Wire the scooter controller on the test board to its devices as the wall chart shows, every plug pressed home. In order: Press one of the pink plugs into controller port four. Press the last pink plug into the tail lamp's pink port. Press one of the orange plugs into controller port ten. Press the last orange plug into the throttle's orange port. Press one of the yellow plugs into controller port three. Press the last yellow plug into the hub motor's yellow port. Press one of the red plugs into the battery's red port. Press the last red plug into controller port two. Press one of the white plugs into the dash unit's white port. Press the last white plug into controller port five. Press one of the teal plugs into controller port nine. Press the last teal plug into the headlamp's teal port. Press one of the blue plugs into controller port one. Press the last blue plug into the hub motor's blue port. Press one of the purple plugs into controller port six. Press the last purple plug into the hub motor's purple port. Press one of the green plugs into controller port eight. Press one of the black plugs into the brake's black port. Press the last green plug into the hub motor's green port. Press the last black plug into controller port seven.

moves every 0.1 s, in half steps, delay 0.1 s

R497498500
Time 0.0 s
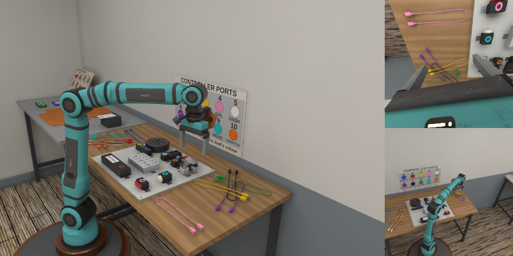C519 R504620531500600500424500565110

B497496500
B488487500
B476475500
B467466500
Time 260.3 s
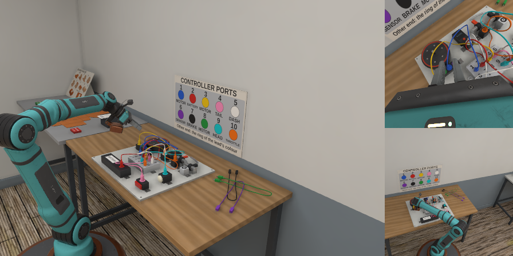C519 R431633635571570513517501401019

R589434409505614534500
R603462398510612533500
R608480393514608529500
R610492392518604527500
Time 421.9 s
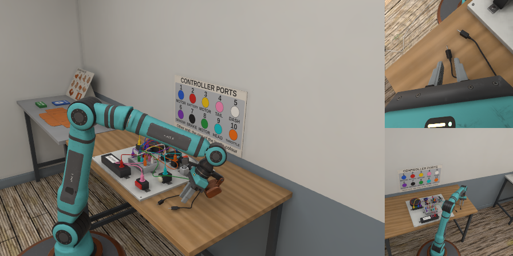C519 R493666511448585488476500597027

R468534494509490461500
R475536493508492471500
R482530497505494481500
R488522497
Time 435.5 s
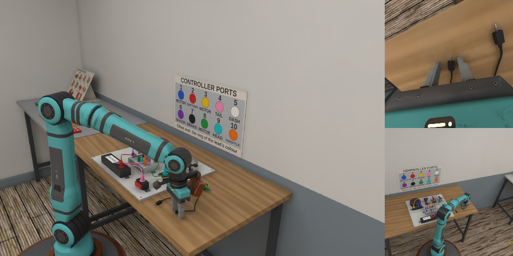C519 R490676501500600500448500585042

R497454501
R497444501
R496440500
R497448501
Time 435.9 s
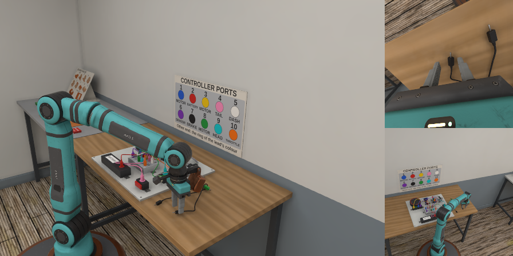C519 R490670501500600500448500585042

R498460499
R498476499
hold
hold
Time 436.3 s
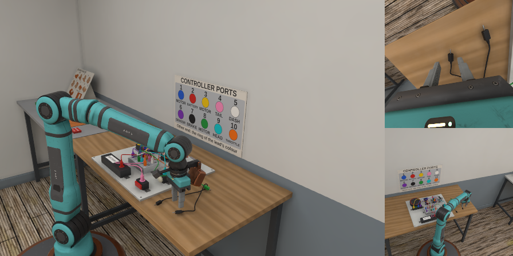C519 R490664501500600500448500585042

hold
hold
R499494502499500502477
R502490504497500505500
R509488508494500510500
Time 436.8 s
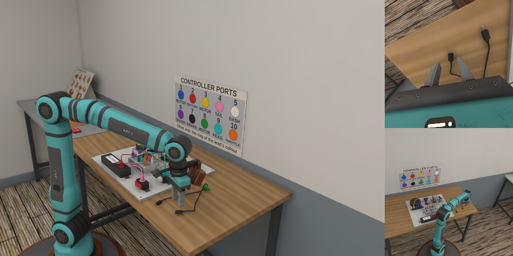C519 R490664501499600500448500585029

R515488509490500517500
R519490511483500525500
R519494514480500530500
R518500513478500536500
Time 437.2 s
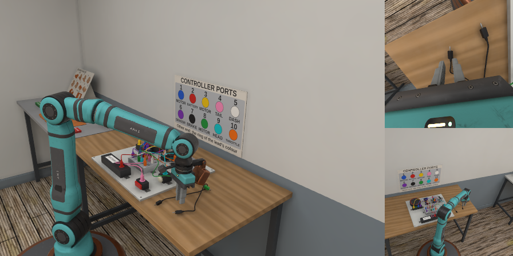C519 R492662502490599494448500585019

R514506511478500536500
R510508506480500532500
R507510504483500527500
R502508504487500520500
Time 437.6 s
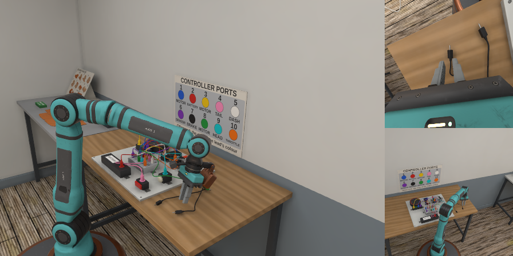C519 R495663504473595483448500585019

R501506503492500514500
hold
R497500501498500503500
hold
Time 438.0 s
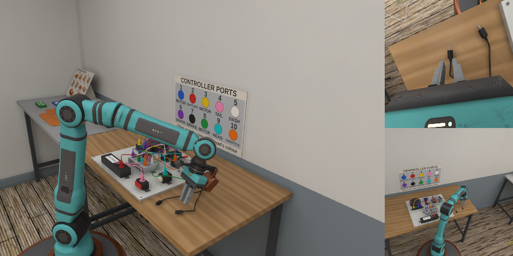C519 R495665504466592479448500585019

hold
R497506501496506507508
R497516501492512514500
R494532499488520523500
